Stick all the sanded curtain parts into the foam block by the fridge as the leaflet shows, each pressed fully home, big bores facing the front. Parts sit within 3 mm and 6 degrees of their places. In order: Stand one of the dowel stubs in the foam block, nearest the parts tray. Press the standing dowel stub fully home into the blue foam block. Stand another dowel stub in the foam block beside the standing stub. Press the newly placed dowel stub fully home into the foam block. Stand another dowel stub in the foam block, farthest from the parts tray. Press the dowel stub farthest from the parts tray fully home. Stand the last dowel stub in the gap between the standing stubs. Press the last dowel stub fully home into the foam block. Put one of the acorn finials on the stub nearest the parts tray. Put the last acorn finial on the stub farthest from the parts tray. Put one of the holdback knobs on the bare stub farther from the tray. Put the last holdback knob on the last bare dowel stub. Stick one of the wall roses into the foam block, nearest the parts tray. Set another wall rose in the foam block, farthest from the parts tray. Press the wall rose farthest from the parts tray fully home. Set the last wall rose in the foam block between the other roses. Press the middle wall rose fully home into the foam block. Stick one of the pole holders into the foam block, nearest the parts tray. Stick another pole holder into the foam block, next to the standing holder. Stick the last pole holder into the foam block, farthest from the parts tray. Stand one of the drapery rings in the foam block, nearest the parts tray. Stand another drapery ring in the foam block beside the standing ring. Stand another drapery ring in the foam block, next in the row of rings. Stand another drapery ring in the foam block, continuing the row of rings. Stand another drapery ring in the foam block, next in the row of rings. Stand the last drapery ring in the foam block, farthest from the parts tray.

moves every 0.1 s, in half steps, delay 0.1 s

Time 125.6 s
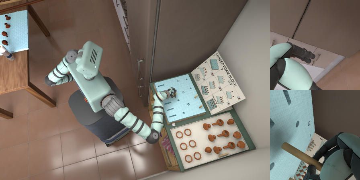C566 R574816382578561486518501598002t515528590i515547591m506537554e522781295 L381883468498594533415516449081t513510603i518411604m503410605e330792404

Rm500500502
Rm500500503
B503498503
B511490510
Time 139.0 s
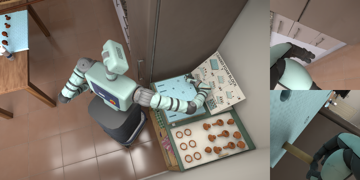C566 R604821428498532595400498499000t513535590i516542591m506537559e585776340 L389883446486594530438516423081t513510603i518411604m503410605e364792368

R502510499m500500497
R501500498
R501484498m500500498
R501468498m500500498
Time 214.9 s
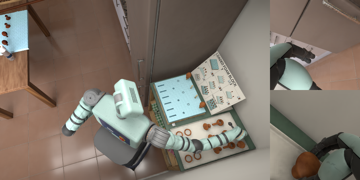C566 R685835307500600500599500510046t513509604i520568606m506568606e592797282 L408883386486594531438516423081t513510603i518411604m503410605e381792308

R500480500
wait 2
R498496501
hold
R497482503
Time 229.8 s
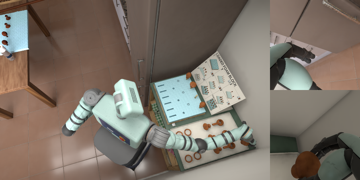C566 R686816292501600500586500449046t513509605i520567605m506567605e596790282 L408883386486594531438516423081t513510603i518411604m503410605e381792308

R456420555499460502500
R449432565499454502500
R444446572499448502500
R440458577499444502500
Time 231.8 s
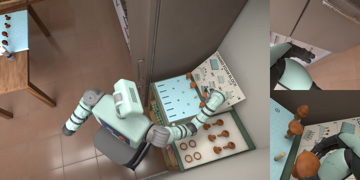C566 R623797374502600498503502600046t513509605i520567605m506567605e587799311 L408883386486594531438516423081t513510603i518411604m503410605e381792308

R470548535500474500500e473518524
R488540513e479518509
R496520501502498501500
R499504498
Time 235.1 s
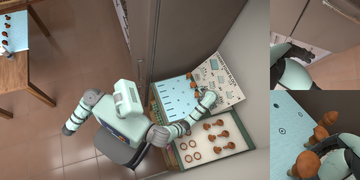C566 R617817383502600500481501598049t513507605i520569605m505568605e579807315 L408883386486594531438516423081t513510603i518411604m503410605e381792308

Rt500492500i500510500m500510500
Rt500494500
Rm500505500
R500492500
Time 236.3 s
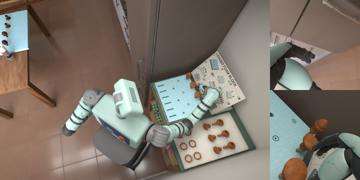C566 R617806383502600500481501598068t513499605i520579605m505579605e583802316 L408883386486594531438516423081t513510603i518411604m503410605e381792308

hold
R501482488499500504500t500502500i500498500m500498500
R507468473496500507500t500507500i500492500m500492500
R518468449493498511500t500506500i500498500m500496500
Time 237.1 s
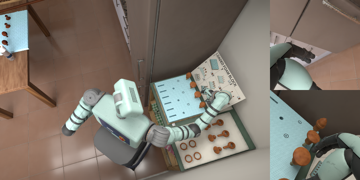C566 R622799367489599492479505598057t513505605i520574605m505574605e593794305 L408883386486594531438516423081t513510603i518411604m503410605e381792308

R532498409486494521500t500504500i500496500m500496500e533448422
R530504411486496521500i500498500e526448426
R528512412486496521500t500509499i500495500m500495499e518452441
R525530422489496520500t500501500i500499500m500499500e509466457
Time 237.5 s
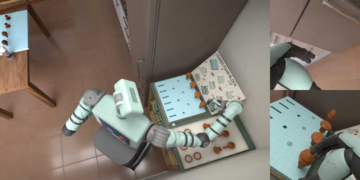C566 R629799346473595481473511596048t513509605i520569605m505569605e600783288 L408883386486594531438516423081t513510603i518411604m503410605e381792308

R522552431490498516500i500501500m500501500
R518570447491498512500i500502500
R512582462492498508500
R508586477495498505500
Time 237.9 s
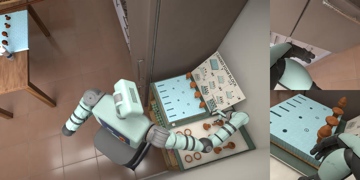C566 R634810330461588474470515594045t513511605i520568605m505568605e601780282 L408883386486594531438516423081t513510603i518411604m503410605e381792308

R504584486497498503500
R500570492e486534527
R499554498
R498528501
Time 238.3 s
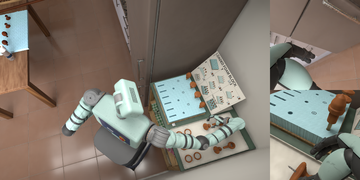C566 R635829326458586471468516593046t513510605i520569605m505569605e598787287 L408883386486594531438516423081t513510603i518411604m503410605e381792308

hold
hold
hold
hold
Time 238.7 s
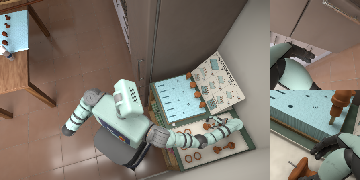C566 R635833326459587471468516593046t513510605i520569605m505569605e597789288 L408883386486594531438516423081t513510603i518411604m503410605e381792308

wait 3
R498496501
hold
hold
R500516500
R501536498498498499500
R501536496
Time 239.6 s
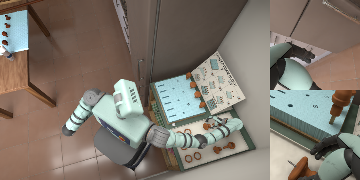C566 R635834326459586471468516593046t513510605i520569605m505569605e597790289 L408883386486594531438516423081t513510603i518411604m503410605e381792308

R502530494
R501516498
hold
hold
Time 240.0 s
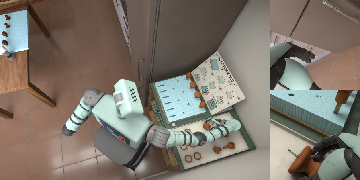C566 R636842325459586470467517593046t513510605i520569605m505569605e597790293 L408883386486594531438516423081t513510603i518411604m503410605e381792308

Rt500503500i500497500m500497500
Rt500505500i500495500m500495500
Ri500495500m500495500
Rt500505500i500495500m500495500
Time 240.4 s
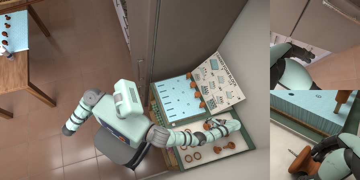C566 R636841325460586470467517593039t513513605i520565605m505565605e597790293 L408883386486594531438516423081t513510603i518411604m503410605e381792308

Rt500505500i500495500m500495500
Ri500495500m500495500
Rt499505500i500495500m500495500
Rt499505500i500495500m500495500
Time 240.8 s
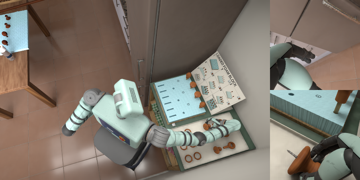C566 R636841325460586470467517593028t513518605i520559605m505559605e597790293 L408883386486594531438516423081t513510603i518411604m503410605e381792308

Rt500505500i500495500m500495500
Rt500502500i500499500m500499500
Rt501506498i500498499m500498499
R498498499t501510497i499496498m500497498
R498496499i499496499
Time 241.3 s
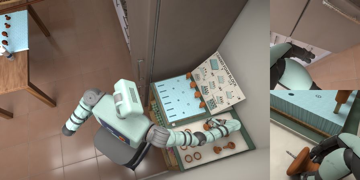C566 R636841325460586470467517593024t513520605i520557606m505556606e597790293 L408883386486594531438516423081t513510603i518411604m503410605e381792308

R498490501i499495499m500496499
R498484501
R498478499
R498478499
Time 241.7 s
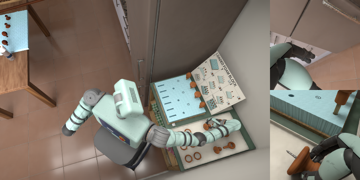C566 R636840325460586470467517593022t513522604i520556605m506556605e597790292 L408883386486594531438516423081t513510603i518411604m503410605e381792308

R498486501
hold
hold
R500468500
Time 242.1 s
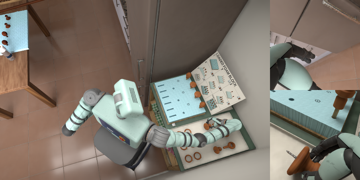C566 R635838325460586470467517593022t513522604i520556605m506556605e597790291 L408883386486594531438516423081t513510603i518411604m503410605e381792308

R499438502
R497418505501500496500
R495404511504498493500
R493398517505494491500
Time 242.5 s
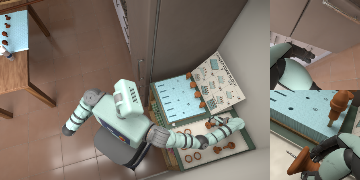C566 R636827326461587470468518593022t513522604i520556605m506556605e599787286 L408883386486594531438516423081t513510603i518411604m503410605e381792308

R491398525506492487500
R489400534507488481500
R489404543511486474500
R486414554517482467500
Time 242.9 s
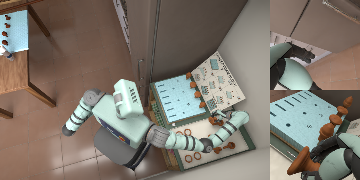C566 R635805331474592471463518591022t513522604i520556605m506556605e602778281 L408883386486594531438516423081t513510603i518411604m503410605e381792308

R483424564520478462500
R482444568523476461500m499495498
R481464570525476459500
R481480570528476458500e482556553
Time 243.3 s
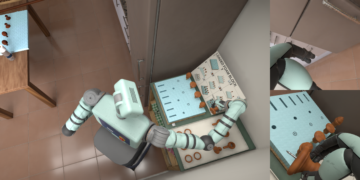C566 R633789345505599484454517587022t513522604i520556605m506556605e603776285 L408883386486594531438516423081t513510603i518411604m503410605e381792308

R484492566529476460500
R486498558528478466500
R487500548524482471500
R490498528515490483500t499506499i501497499m500497499
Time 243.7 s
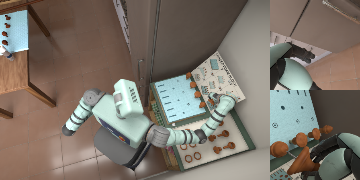C566 R630787360535593508443514581022t513521604i519556605m505556605e597789297 L408883386486594531438516423081t513510603i518411604m503410605e381792308

hold
hold
Ri500498500
hold
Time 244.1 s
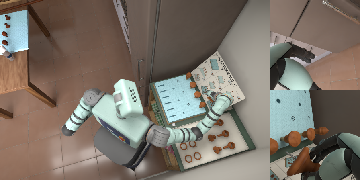C566 R630787364541590516440513579023t512521604i521556605m505556605e595793301 L408883386486594531438516423081t513510603i518411604m503410605e381792308

hold
B497502498
B488509491
B476518481
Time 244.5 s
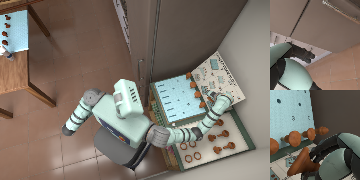C566 R630788364541590516441513579023t512521604i520556605m505556605e594793300 L408883386486594530437516424081t513510603i518411604m503410605e380792308

B466525473
B459531468
B456533466
B459531468
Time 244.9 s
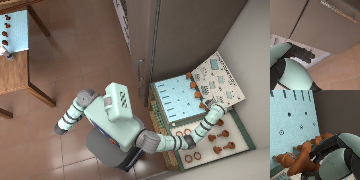C566 R616787346542590513447513584023t512521604i520556605m505556605e576793285 L396883385489594532432516429081t513510603i518411604m503410605e363792310

Rt501507499i499497499 B466526473
B475519481
B487509490
hold
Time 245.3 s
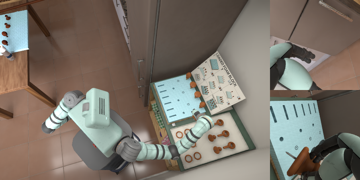C566 R598786329544589509454513588023t512521605i520556605m505556605e555793272 L383883386492594532426516434081t513510603i518411604m503410605e345792314

R514506499
hold
hold
hold
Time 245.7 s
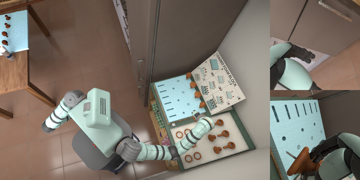C566 R600788328543590509454513588023t513521605i520556605m505556605e554793271 L384883386491594532426515435081t513510603i518411604m503410605e345792314

hold
hold
hold
R500500522509492487500
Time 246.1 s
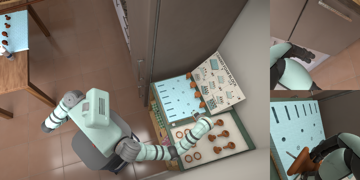C566 R599787328543590509454513588023t513521605i520556605m505556605e554793271 L383883386492594532426516435081t513510603i518411604m503410605e344792314

R498500546521484474500
R494500560527478466500
R496502568532476461500
R497510570536476461500t501508499e437548576
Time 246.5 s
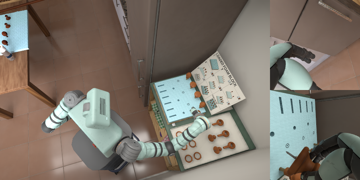C566 R599787337555579526447509584023t513521605i520556605m505556605e548800280 L384883386491594532426516435081t513510603i518411604m503410605e345792314

R497520570538474463500t501509498i500496499m500496498e433544568
R499536570537474465500e435540550
R500552568539476468500m499496499e446536519
R500568560537480471500e459534488
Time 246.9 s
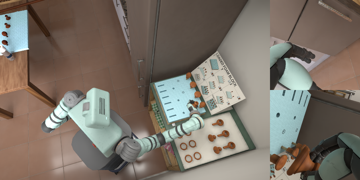C566 R600792354565550557433503574022t513521605i520556605m506556605e534810295 L384883386492594532426516435081t513510603i518411604m503410605e345792314

R499582548532482477500e474528473
R501590532523488486500e485522470
R500590518515494491500e490514475
R499572508507496495500e496508480
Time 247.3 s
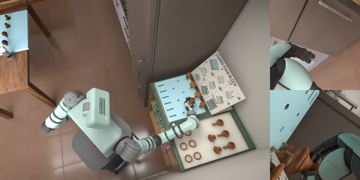C566 R600809366562524574424499565022t513521605i520556605m505556605e528816291 L384883386492594532426516435081t513510603i518411604m503410605e345792314

R498550502e499504488
R498524500
hold
R498498498
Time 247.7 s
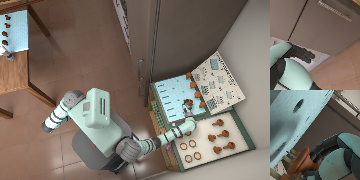C566 R600821367562520576422499563022t513521605i520556605m505556605e527817288 L384883386492594532426516435081t513510603i518411604m503410605e345792314

hold
hold
Rt499509498
R498500500498500502500
R498504500492500501500
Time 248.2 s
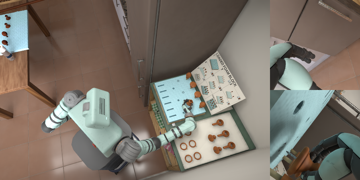C566 R600821367562521576422499563022t513521605i520556605m505556605e527817288 L384883386492594532426516435081t513510603i518411604m503410605e345792314

R498506500490500501500t500506499i500497500m500497499
R498506500
R500506498
R500506498
